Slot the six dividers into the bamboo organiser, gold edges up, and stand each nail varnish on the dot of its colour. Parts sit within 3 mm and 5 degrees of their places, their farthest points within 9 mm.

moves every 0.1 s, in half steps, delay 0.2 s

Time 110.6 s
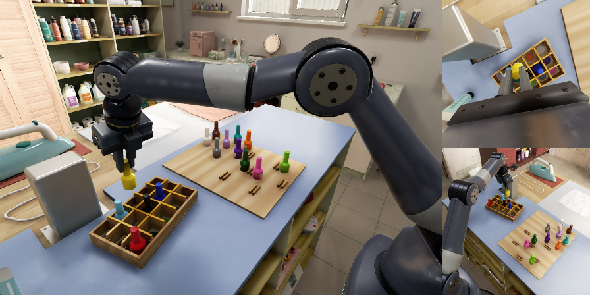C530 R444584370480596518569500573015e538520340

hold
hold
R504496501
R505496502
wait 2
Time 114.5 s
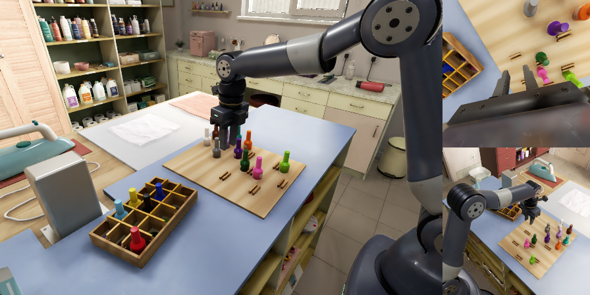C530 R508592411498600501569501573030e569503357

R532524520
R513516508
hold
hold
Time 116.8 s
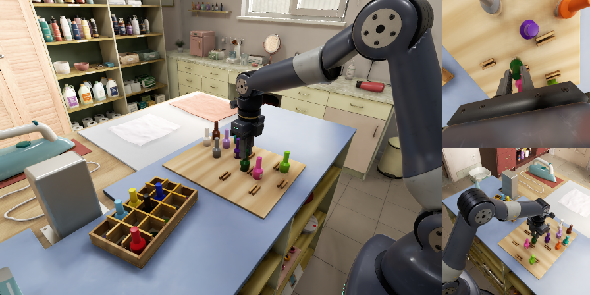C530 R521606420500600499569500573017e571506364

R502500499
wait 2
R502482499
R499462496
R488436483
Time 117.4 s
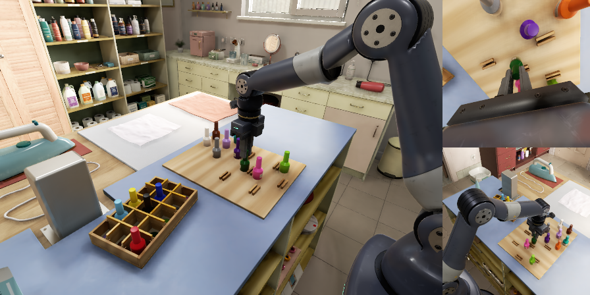C530 R521606419500600499569500573015e571506364

R474420467
R458426447
R444442430
R435460423
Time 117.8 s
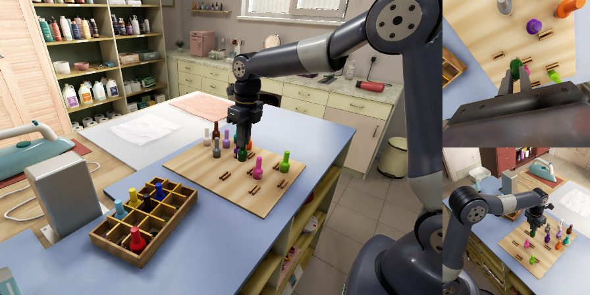C530 R517591415500600500569500573015e573502359

R432472420
R431482416
R431488416
R431494418
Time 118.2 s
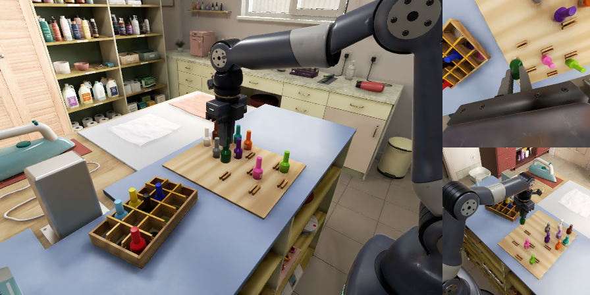C530 R502583397500600500569500573015e570501352

R429498417
R431498416
R431498416
R431500416
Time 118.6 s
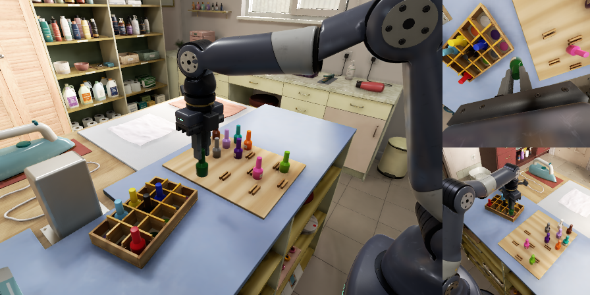C530 R486583379500600500569500573015e562503346

R431500418
R432500420
R438502424
R453504442
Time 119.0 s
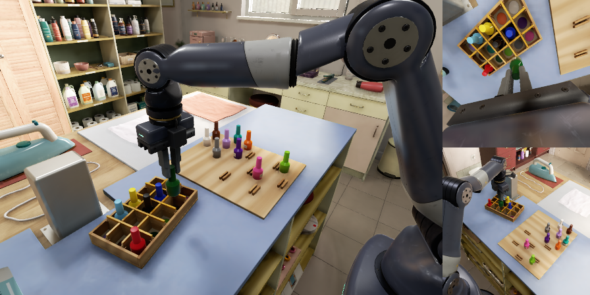C530 R470583360500600500569500573015e552508340

R470504464
R488500485
hold
hold
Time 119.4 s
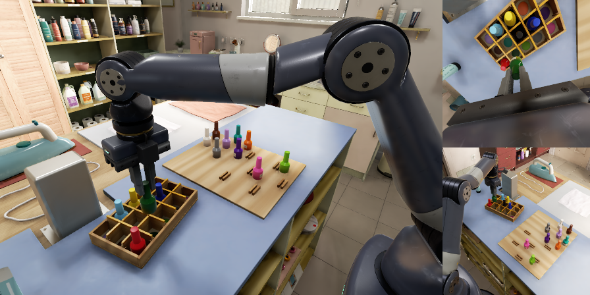C530 R461584349500600500569500573015e544514336

hold
hold
hold
R505498502
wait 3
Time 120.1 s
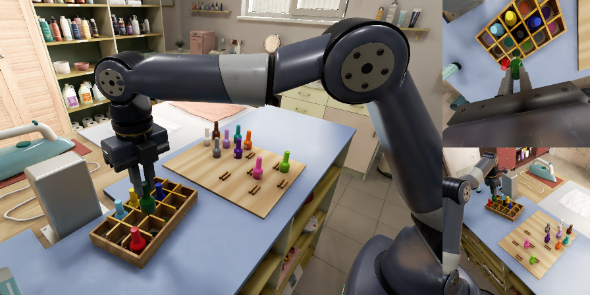C530 R461584349500600499569500573015e544514336

R504514501
R503536501
R501562502
R501578502
R502572499
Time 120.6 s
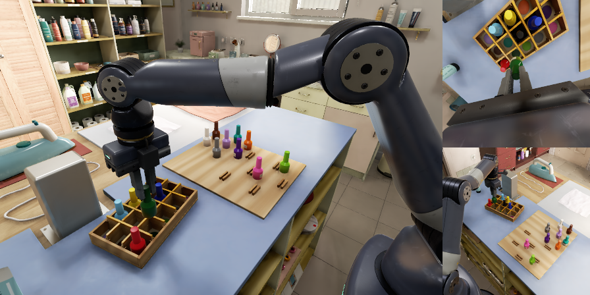C530 R461588349500600499569500573015e543514336

R504554499501500502500
R504534501
R503520501500500500515
R503508501
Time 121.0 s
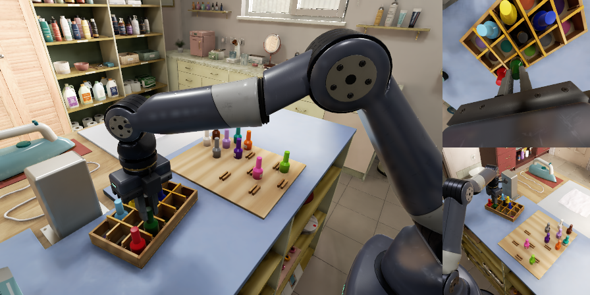C530 R461603349500600500569500573015e540517336

hold
hold
hold
hold
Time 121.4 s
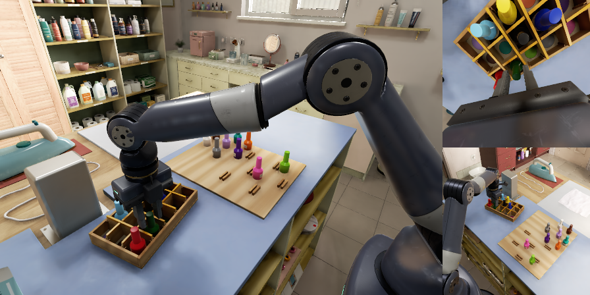C530 R461606349500600500569500573030e540518336

R503482501
R503462503
R510436516
R517422532
R527430559
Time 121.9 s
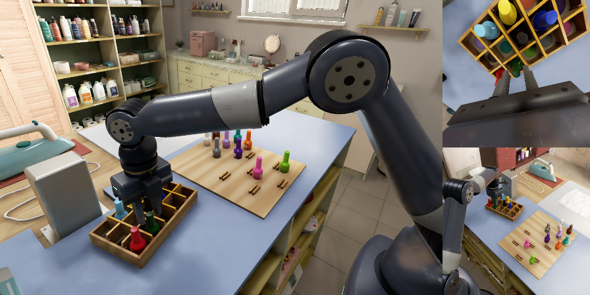C530 R461603350500600500569500573030e541517336

R536450579
R541470594
R542486598
R543496599
